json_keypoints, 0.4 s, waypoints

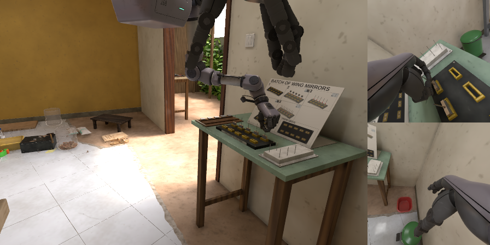R 454 -448 374, -8 16 -98, 93 37 -1, 96, tips 15 -12 123, 26 105 124, 5 106 125, -16 106 122, -40 102 103. L 419 270 42, 7 -5 -100, -75 66 -9, 0, tips 15 -40 108, 21 -51 110, 5 -45 62, -12 -44 55, -28 -40 51. Base. Camera 540 -743 384, -46 83 -30, 87 49 1
{"right": {"points": [463.8, -467.3, 492.4, 400.6, -469.3, 375.0, 508.2, -426.1, 373.7], "thumb": [15.0, -12.1, 123.1], "index": [25.9, 105.4, 124.4], "middle": [5.0, 106.3, 125.3], "ring": [-16.1, 106.2, 121.7], "little": [-39.7, 102.0, 103.2]}, "left": {"points": [410.0, 275.7, 161.1, 411.4, 276.1, 40.7, 426.3, 263.0, 42.4], "thumb": [15.2, -40.3, 107.9], "index": [21.2, -51.3, 109.7], "middle": [5.0, -44.7, 62.4], "ring": [-11.8, -43.5, 55.4], "little": [-27.7, -40.1, 50.6]}, "base": [0.0, 0.0, 0.000]}

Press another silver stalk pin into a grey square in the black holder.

{"right": {"points": [463.1, -467.5, 491.8, 399.9, -469.4, 374.5, 507.6, -426.3, 373.1], "thumb": [15.0, -12.0, 123.1]}, "left": {"points": [408.6, 275.2, 158.1, 409.9, 275.6, 37.7, 424.9, 262.5, 39.5], "thumb": [17.9, -47.6, 104.7], "index": [20.2, -42.3, 102.8], "middle": [5.0, -44.0, 63.0], "ring": [-11.8, -43.6, 55.4], "little": [-27.3, -39.3, 51.4]}, "base": [0.0, 0.1, 0.000]}
